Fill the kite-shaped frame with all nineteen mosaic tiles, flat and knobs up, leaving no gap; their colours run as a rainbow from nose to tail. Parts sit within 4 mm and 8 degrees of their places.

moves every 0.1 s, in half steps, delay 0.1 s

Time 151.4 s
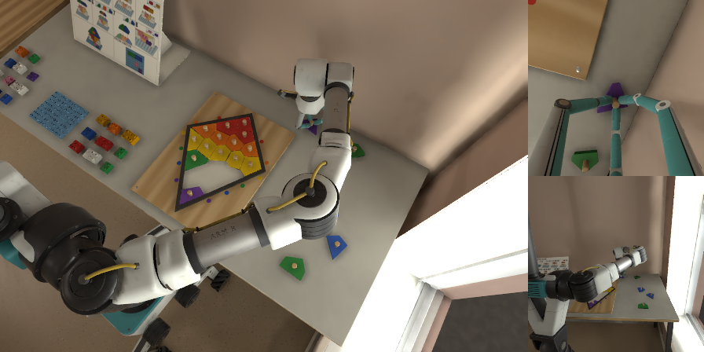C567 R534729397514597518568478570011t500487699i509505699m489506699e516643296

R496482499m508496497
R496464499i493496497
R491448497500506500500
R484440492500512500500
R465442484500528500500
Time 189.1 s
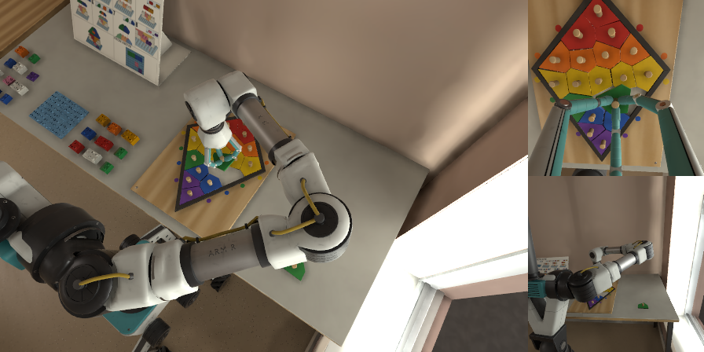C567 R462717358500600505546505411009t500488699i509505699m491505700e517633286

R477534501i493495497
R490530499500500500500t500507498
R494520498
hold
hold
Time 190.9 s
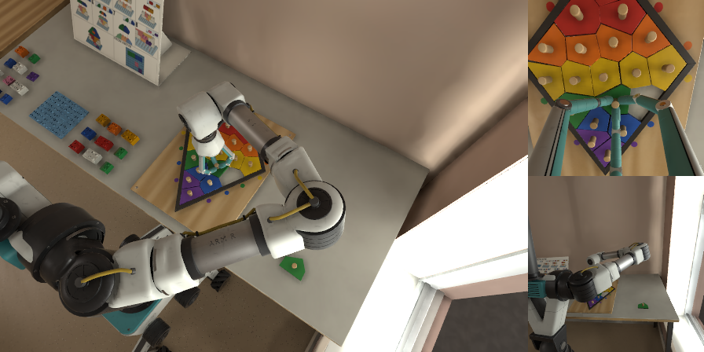C567 R459727358500600504546504411011t500487699i510505699m490506699e517637290

Rt500505499i494496498m506496498
Rt500502499i498499499m502499499
Rt500499500i501500500m499500500
Rt500499500i501501500m499501500
Rt500498500i502501500m498501500
Rt500498500i502501500m498501500
R497498501t500497500i503502500m497501500
Rt500498500i503502500m497502500
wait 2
R498496499i501501500
R498482499m499500500
R499466497
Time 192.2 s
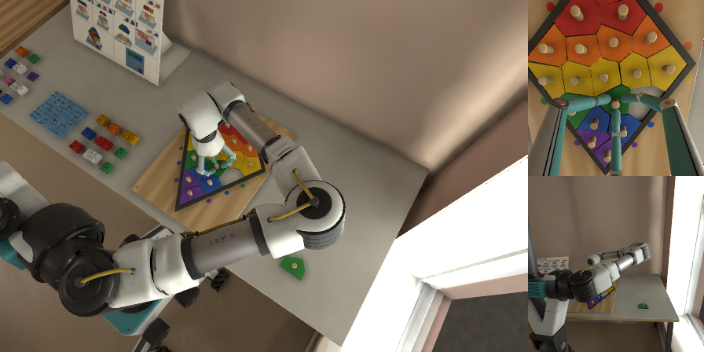C567 R459727358500600504546504411021t500483699i515509699m485508699e517637290

R503456492
R508456484
R522462467
R537468445
R556478420498500499500e518500382
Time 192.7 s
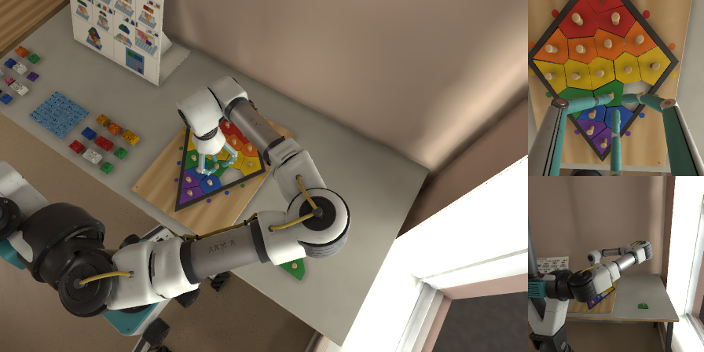C567 R463718353500600504546504411021t500483699i515509699m485508699e518634282

R572486400e515510353
R582492388e504516337
R583496384
R585496385496500499500
R583498384
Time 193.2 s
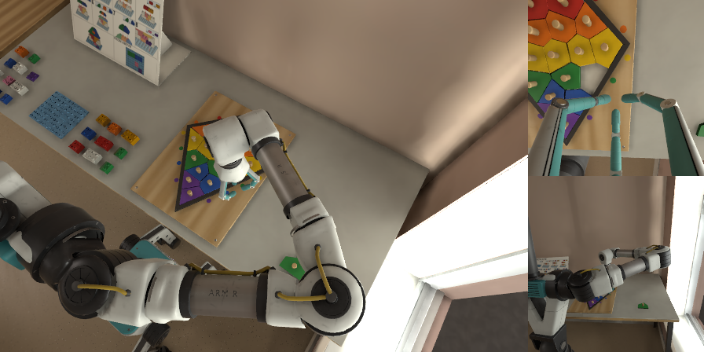C567 R480717330500600504546503411022t500483699i515509699m485508699e519637248

R583498384
R583498384496500499500
R584498382
R585498385496502499500
R585500385e424544380
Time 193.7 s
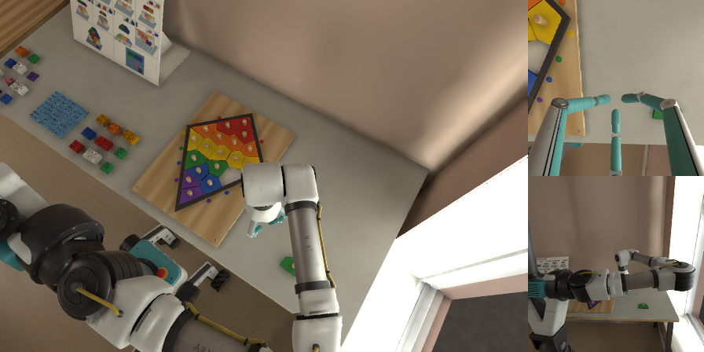C567 R499717305500600502546502411022t500483699i515509699m485508699e507646215

R582502386496500499500e424544394
R572512400e431540416
R559520418
R538528443
R525530464
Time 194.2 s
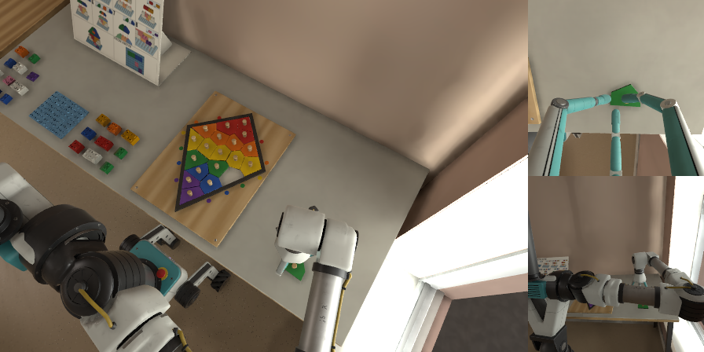C567 R513720285500600501546501411022t500483699i515509699m485508699e494653198

R512520483
hold
R498500499
hold
hold
R498508499
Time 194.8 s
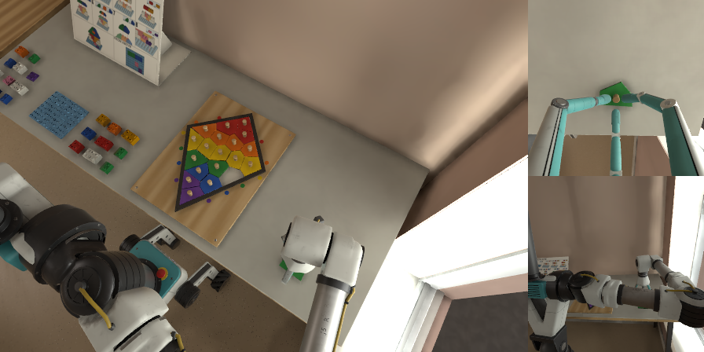C567 R515723283500600500546500411022t500483699i515509699m485508699e492654196

R498518499
R498528499
R498530499t500502500i498499500m502499500
R497520501t500504500i496498500m504498500
Rt500504500m504498500
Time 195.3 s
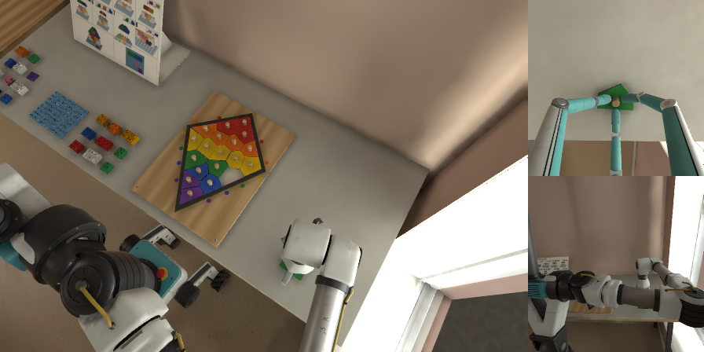C567 R515729283500600500546500411018t500485699i514508699m486507699e492654196

Rt500504500i496498500m504498500
R496498499t500504500i496498500m504498500e501508498
Rt500504500i496497500m504498500e499506497
Rt500502499i497498499m503498499
R498498499t500505498i492495497m508495497
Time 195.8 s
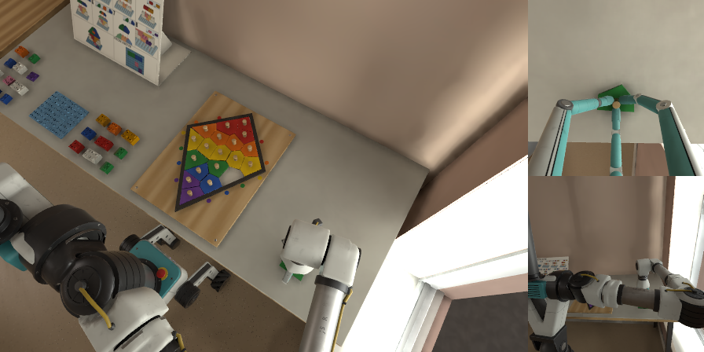C567 R515729283500600500546500411011t500489700i510506700m490506700e492654196

R498496499t500506497i491495496m509495496
R498482499
R497466501
R494450506500498500500
R486442516500494500500
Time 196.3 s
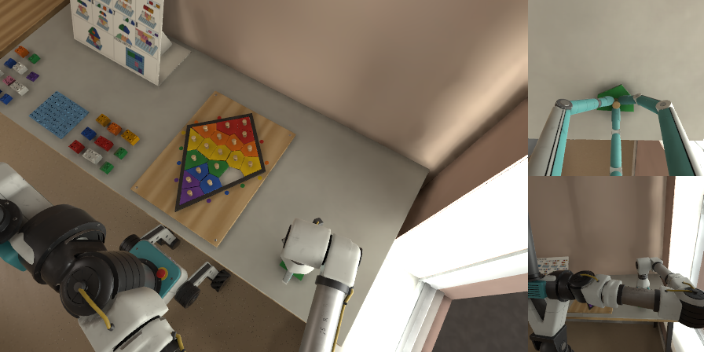C567 R515725283500600501546500411009t500489699i510506699m490506699e492654196

R473442535498484499500
R459448558498474499500
R442460584500462500500
R427474604499454502500
R419484616499448502500e577460610
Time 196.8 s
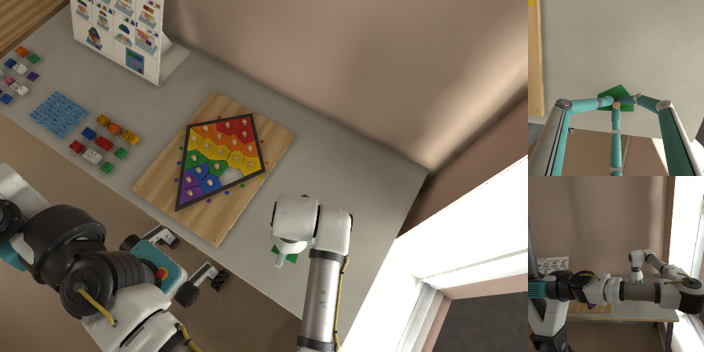C567 R507715296500600500564500423009t500489699i510506699m490506699e502649208

R415492621500446500500e574454624
R414496623502444501500e565452634
R413498621502444501500
R415498621502444501500
R415498621502444501500
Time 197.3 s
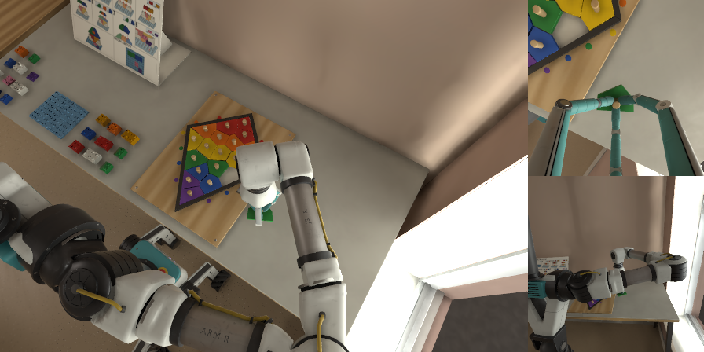C567 R489715322500600499589500455009t500489699i510506699m490506699e517639239

R415500621502446501500e523470659
R416502619502446501500e511474657
R425508606502452501500e503486636
R438514585502460501500e494496612
R458524557502474501500
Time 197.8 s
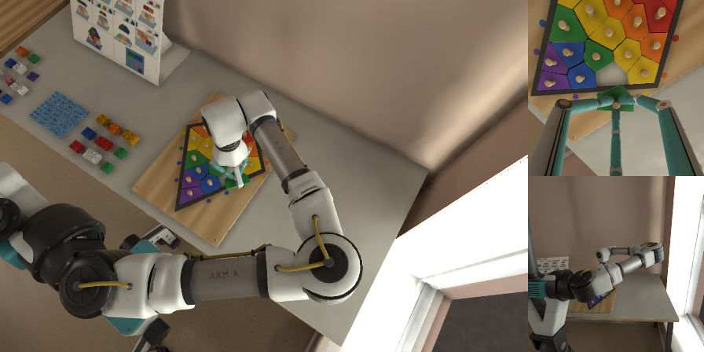C567 R473716346500600499600500491009t500489699i510506699m490506699e520634272

R473530535502484501500
R484538516502492501500
R494538506
R496526501
R498512499
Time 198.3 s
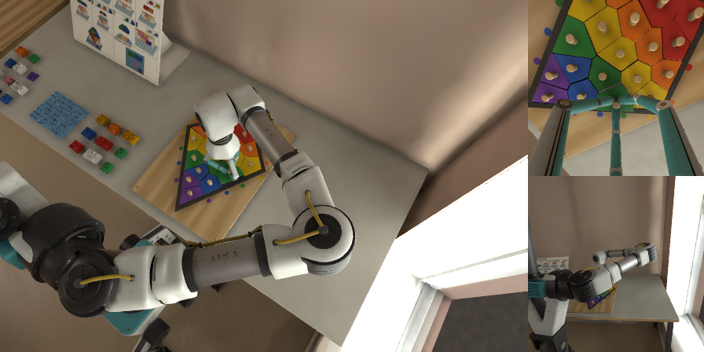C567 R470724351500600500600500498009t500489699i510506699m490506699e519637279

Rt500505499m508494497
hold
hold
hold
R496498501499496496500
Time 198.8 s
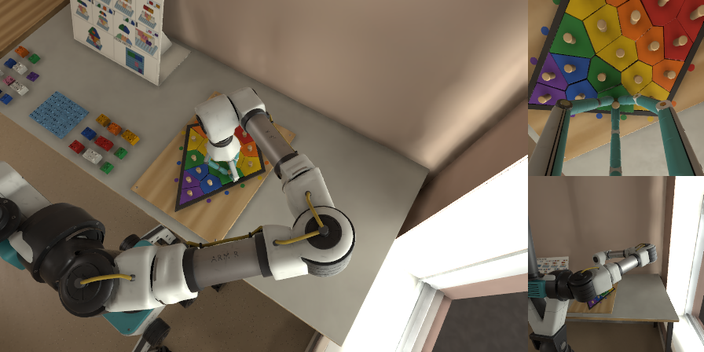C567 R470724351500600500600500498009t500489699i509505699m490505699e519637279

R496498501499492491500
hold
R496500499
R496504499
R496510499
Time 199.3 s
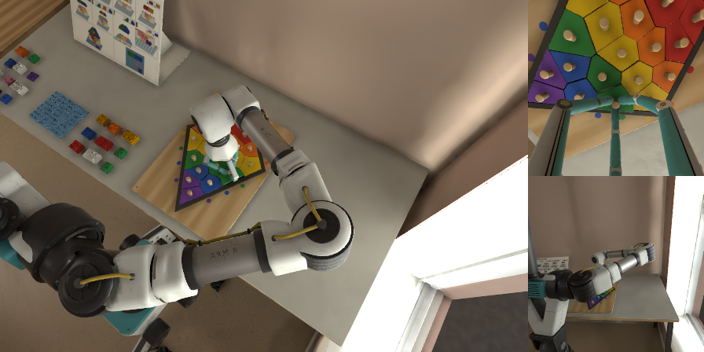C567 R470725351504600500600496502009t500489699i509505699m490505699e519636281

R496512501
R498510499t500506498m509496496
R498506499
hold
hold
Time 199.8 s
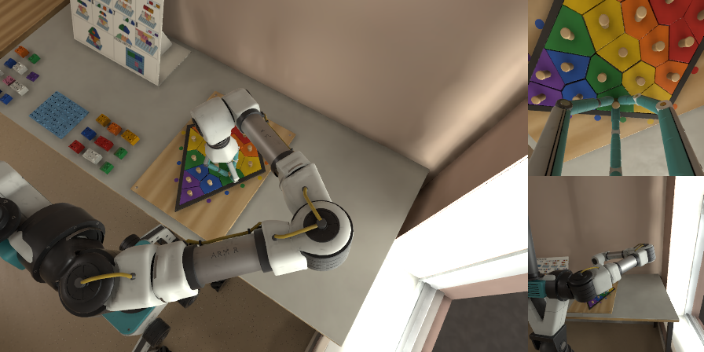C567 R470727351504600500600496502009t500489699i510505699m490505699e519638281

hold
Rt500504499i494497498m506496498
Rt500501499i498499499m502499499
Rt500499500i501500500m499500500
Rt500499500i501501500m499501500
Rt500498500i502501500m499501500
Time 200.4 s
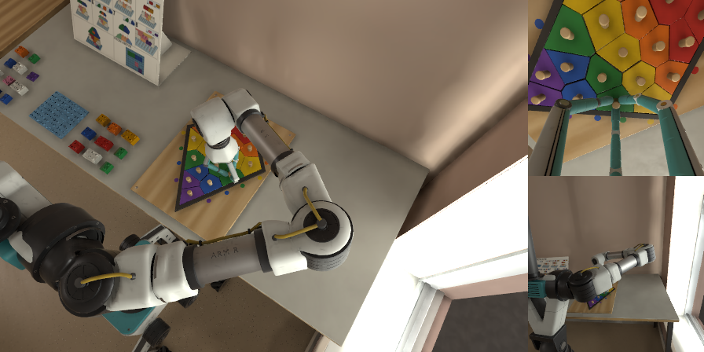C567 R470727351504600500600496502012t500488699i511506700m489506699e519638281

Rt500497500i502501500m498501500
Rt500497500i503502500m497502500
Rt500497500i503502500
hold
hold
R498494499
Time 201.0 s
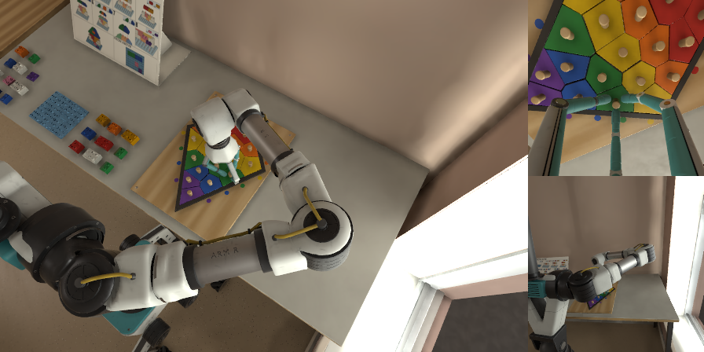C567 R470727351504600500600496502021t500483699i515509700m485508699e519638281

R498482499
R498462499t500497501i503501500m497502500
R497438501t500496501i503502500m496502500
R496420501t500497500m497502500e499464485
R496408501t500495500i505503500m495503500e496458486
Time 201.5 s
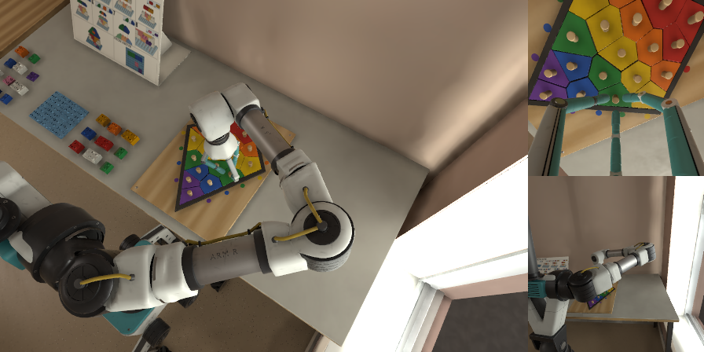C567 R470718351504600500600496502028t500480700i518510700m482510700e519634280

R496404499t500498500i502501500m499501500e494456487
R498404499t500493500i506503500m495503500
R498404499t500498500i502501500m498501500
R496404501t500493500i506503500m494504500
R496408499t500494500i505503500m494503500
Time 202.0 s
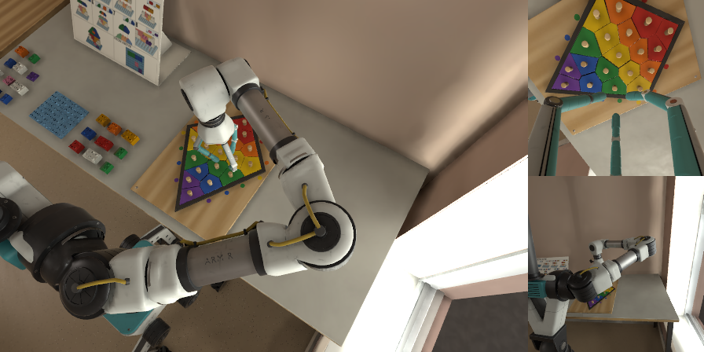C567 R470698351504600500600496502041t500473700i523513700m477513700e517625278

R496434499m495503500
hold
hold
hold
hold
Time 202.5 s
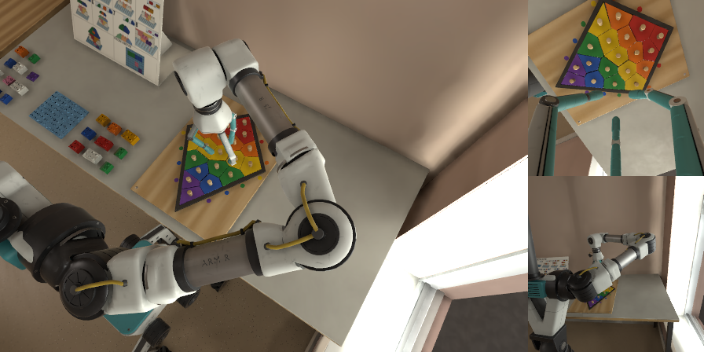C567 R469690351503600500600497502052t500468700i528516700m472516700e516622278

hold
hold
hold
hold
hold
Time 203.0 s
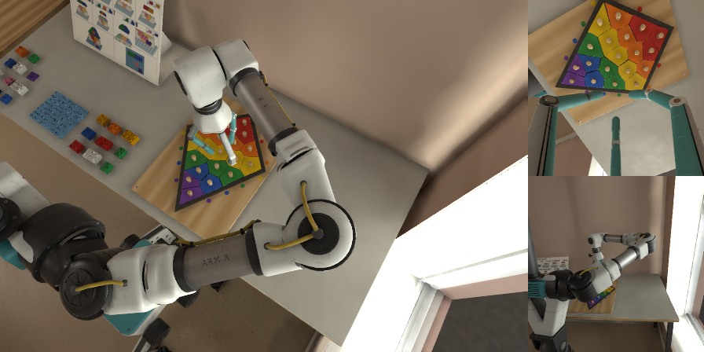C567 R469690351504600500600496502052t500468700i528516700m472516700e516622278

hold
hold
hold
hold
hold
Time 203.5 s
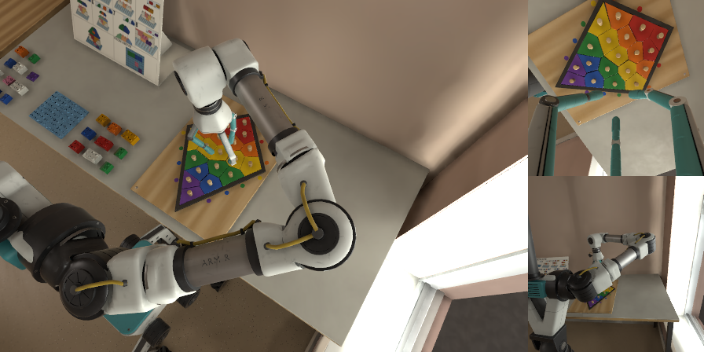C567 R469690351504600500600496502052t500468700i528516700m472516700e516622278

done
